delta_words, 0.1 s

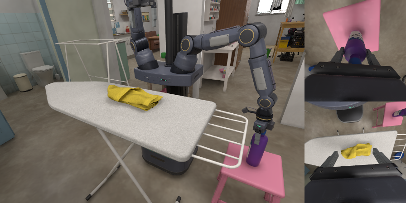R -43 13 828, 0 100 0, 84 0 -54, 110. L 529 595 652, 4 100 -5, 76 0 65, 68. Camera 1228, -3 46 89, 100 7 0

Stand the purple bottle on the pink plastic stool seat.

R right 0 tipaway 0 L left 1 down 6 near 1 tipaway 0 close 6
